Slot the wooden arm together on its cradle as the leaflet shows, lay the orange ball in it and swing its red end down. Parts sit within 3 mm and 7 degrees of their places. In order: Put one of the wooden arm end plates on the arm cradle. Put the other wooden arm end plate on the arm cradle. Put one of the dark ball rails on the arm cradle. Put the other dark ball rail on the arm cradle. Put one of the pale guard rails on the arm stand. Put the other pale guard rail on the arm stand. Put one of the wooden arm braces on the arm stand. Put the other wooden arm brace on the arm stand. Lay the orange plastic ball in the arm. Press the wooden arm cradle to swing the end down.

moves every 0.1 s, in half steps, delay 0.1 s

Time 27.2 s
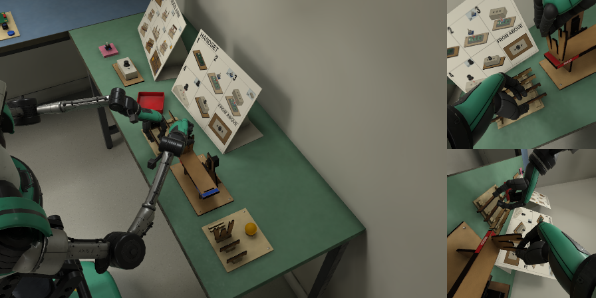C549 R478781504553575539453487587000t515540624i516554626m506545563r490543556l478541551e440766388 L446802523508598484412499452014t515468625i523439625m506439625r490460566l478461560e336769519

hold
hold
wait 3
Rt501505498i501494498
Rt500499500i500499500
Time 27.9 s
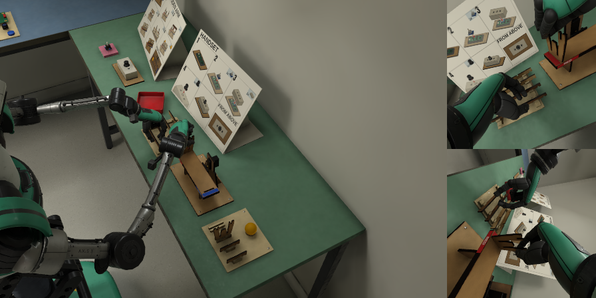C549 R479782504553575539453487587000t515540624i516554626m506545563r490543556l478541551e440766388 L446802523508598484412499452014t515468625i523439625m506439625r490460566l478461560e336769519

Ri500501500
Rt500499500i500502500
Rt501498500i500502500
Rt500497500i499503500
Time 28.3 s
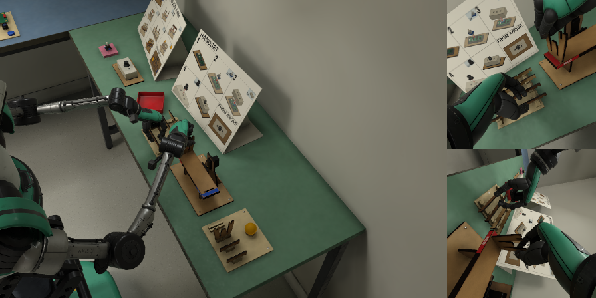C549 R479782504553575539453487587000t515538625i516556626m506545563r490543556l478541551e440766388 L446802523508598484412499452014t515468625i523439625m506439625r490460566l478461560e336769519

Rt500493500i499507500m500499504r500500503l500500502
Rr500499504l500499503
Rm500499508r500497504l501498506
Rr500498505
